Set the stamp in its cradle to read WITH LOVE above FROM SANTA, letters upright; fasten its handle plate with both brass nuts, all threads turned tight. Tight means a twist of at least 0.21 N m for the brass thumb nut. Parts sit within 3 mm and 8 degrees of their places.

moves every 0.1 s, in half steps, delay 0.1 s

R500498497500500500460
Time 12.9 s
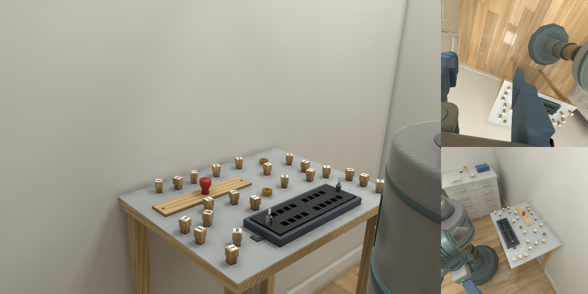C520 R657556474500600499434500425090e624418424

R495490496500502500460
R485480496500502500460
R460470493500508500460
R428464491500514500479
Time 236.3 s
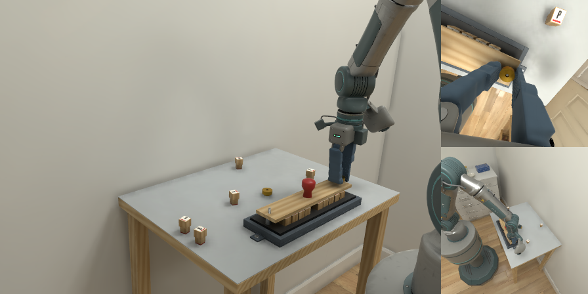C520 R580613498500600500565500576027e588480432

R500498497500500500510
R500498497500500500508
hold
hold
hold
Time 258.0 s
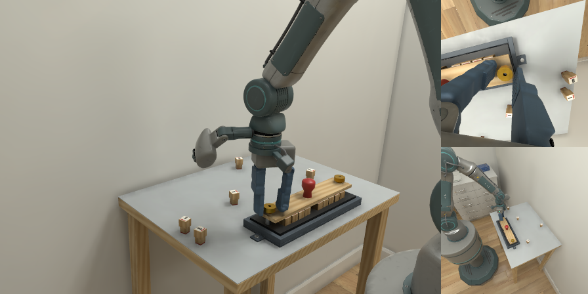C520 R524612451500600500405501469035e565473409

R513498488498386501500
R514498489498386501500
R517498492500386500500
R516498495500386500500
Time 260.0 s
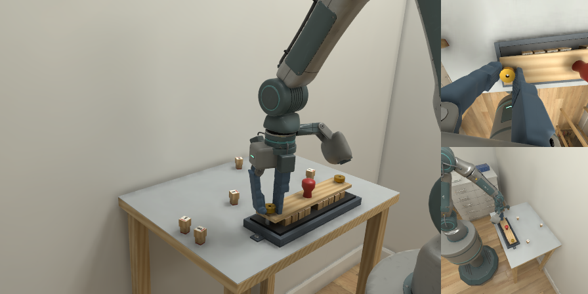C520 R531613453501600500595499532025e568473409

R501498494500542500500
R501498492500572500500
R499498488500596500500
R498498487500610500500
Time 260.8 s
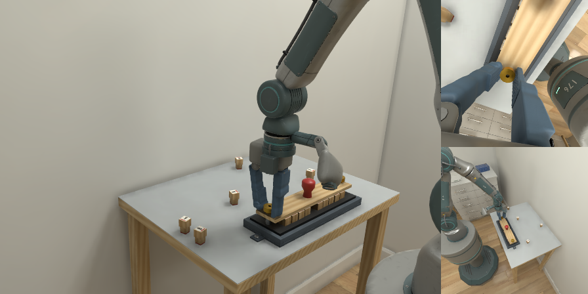C520 R530613450501600500572499431025e568472408

R486498495500616500500
R486498498501614502500
R486498501501614502500
R487498502501614502500
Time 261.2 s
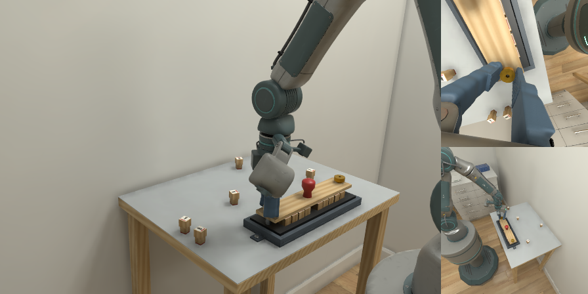C520 R528613449502600500497500400025e567472408

R488498507501614502500
R489498508501614502500
R491498512503616500500
R494498512503616500500
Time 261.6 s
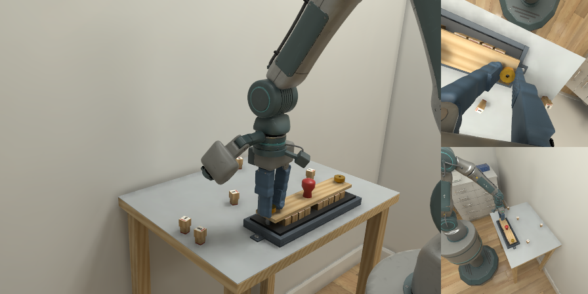C520 R526613450501600499424500435025e566473409

R497498512503614500500
R500498513502614499500
R502498513502614499500
R505498514502616499500
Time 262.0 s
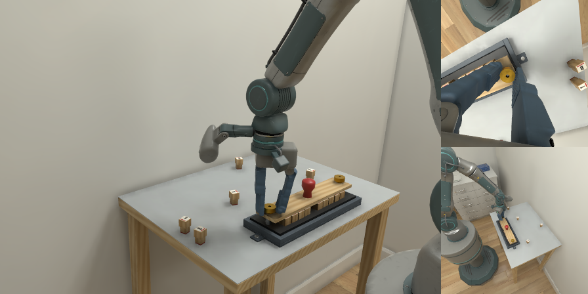C520 R525613452500600499401500512025e565474410

R508498511502616499500
R510498510502614499500
R510498507502614499500
R514498505500614497500
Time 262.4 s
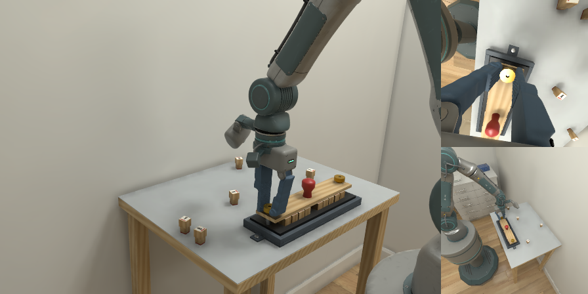C520 R526613454500600500442500582025e566474411

R514498502500616497500
R513498500499606498500
R510498497499588498500
R508498497499558498500
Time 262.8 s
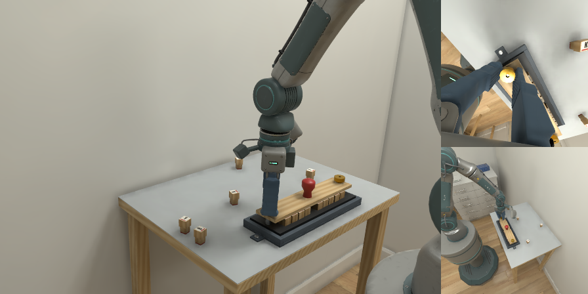C520 R528613455500600500519500598025e567473411

R504498499499528498500
hold
hold
R500498500500500500510
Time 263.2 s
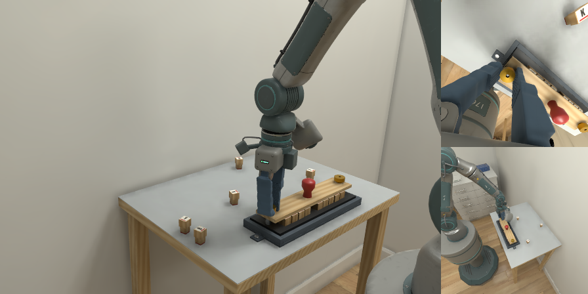C520 R529613455501600500545500590025e567473411

hold
hold
hold
R502498499500496500500
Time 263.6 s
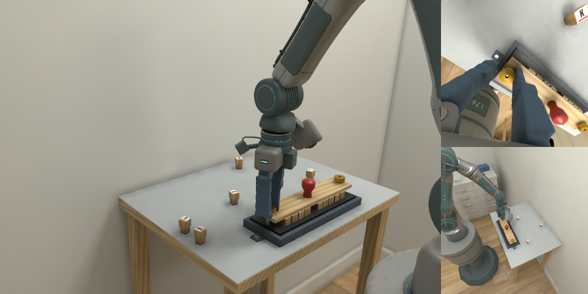C520 R529613455501600500545500589035e567473411

R500498503500472500500
R498496507500444500500
R492496506500414500500
R488498501500396500500
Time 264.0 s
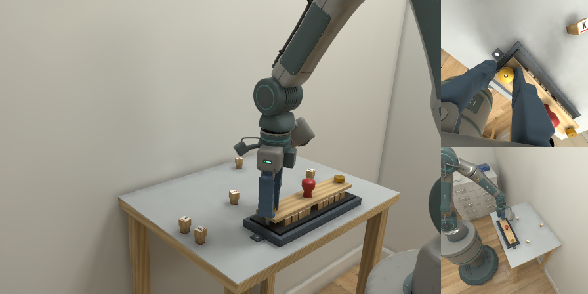C520 R529613456501600500526500597035e567474411

R485498496501388502500
R485498494501386502500
R487496490501386502500
R489498488500386500500
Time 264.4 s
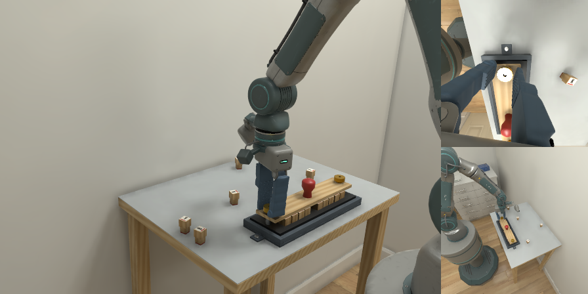C520 R526613456501600500450500586035e565474411

R491498484498386501500
R492498483498386501500
R500498483498386501500
R502498483500386500500
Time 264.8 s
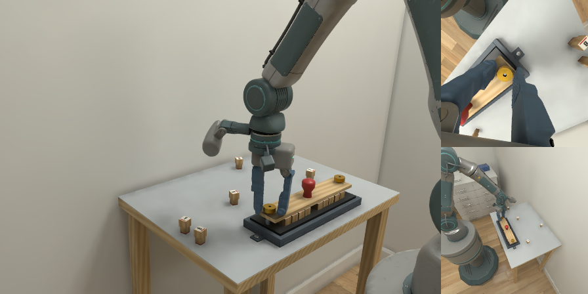C520 R524613453501600500402501521035e564474410

R505498484500386500500
R507498482498386501500
R511498484498386501500
R513498488498386501500
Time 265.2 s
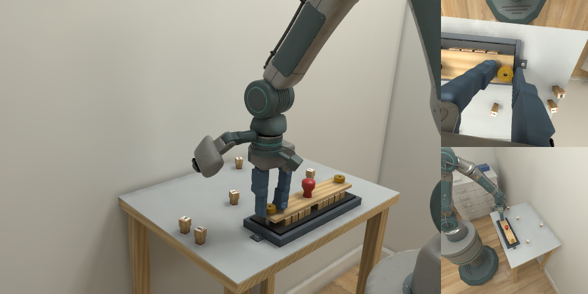C520 R524613450501600500419501442035e565473408

R516498491500386500500
R518498494500386500500
R518498497500386500500
R517498500500386500500
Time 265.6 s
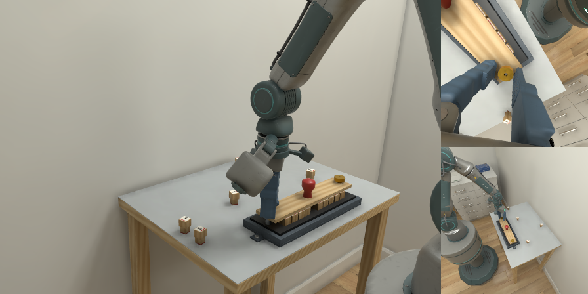C520 R527613448500600500489500401035e567472407

R516498505500386500500
R516498508500386500500
R513498510502386499500
R511498512502386499500
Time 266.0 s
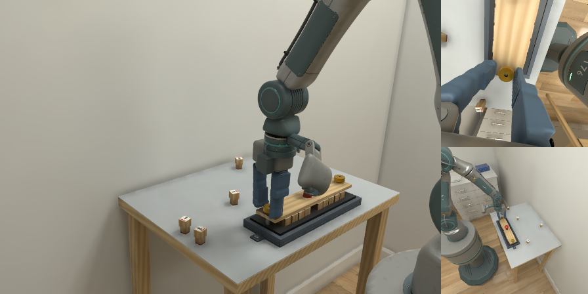C520 R530613449500600500566500425035e569472407

R508496514502386499500
R505498514500388500500
R498498511500404500500
R495498506502426499500
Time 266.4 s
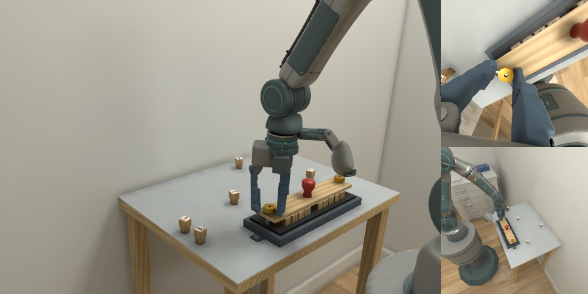C520 R532613452500600500600500497035e569472409

R495498504502458499500
R497498500502486499465
hold
hold
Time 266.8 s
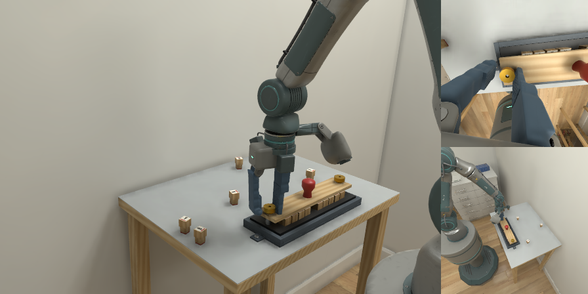C520 R531613453501600500595499532035e568473410

hold
R500498497500504503500
R501498494500528503500
R501498492500556500500
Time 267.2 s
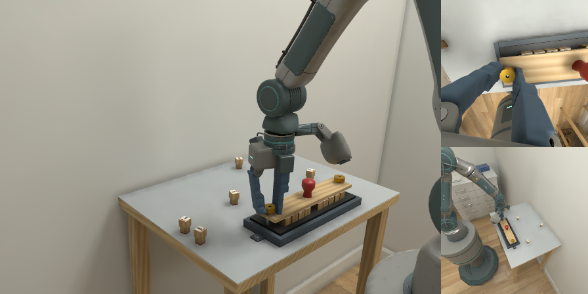C520 R531613453501600500595499531025e568473409

R502498489500584500500
R499498486500604500500
R496498485500612500500
R493498488500614500500
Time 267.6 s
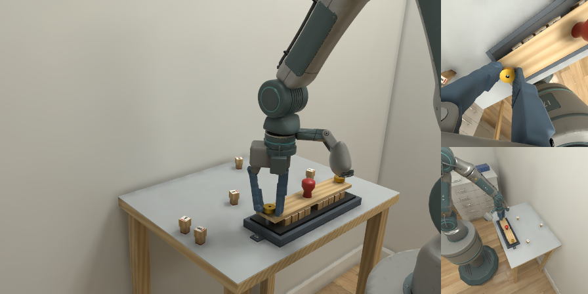C520 R531613451501600500597499475025e568472408

R492498489500614500500
R490498493500614500500
R488498494500614500500
R488498497501614502500
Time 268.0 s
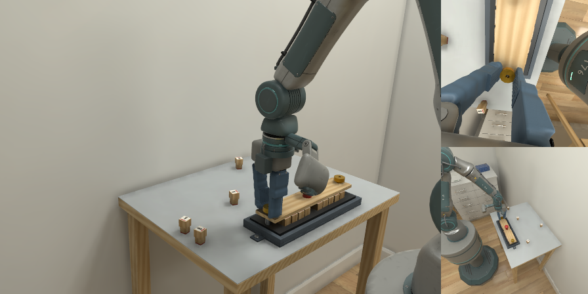C520 R529613449501600500547499412025e567472408

R486498501501614502500
R487498502501614502500
R488498507501614502500
R489498508501614502500
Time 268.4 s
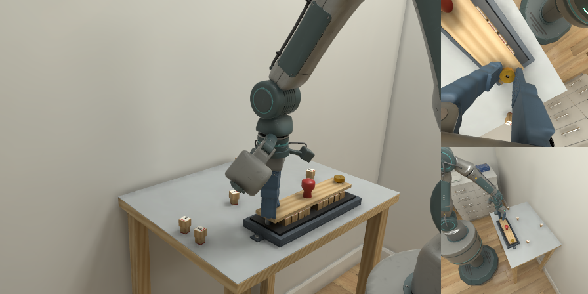C520 R527613449501600499466500406025e566473408

R491498512501614502500
R492498513503614500500
R495498514502614499500
R499498516502614499500
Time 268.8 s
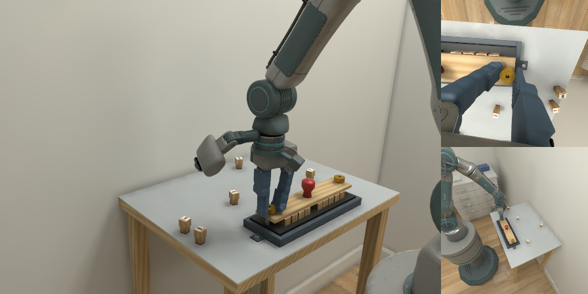C520 R525613450501600499408500462025e565473409

R502498516502614499500
R505500514503614500500
R508500514502614499500
R510500513502614499500
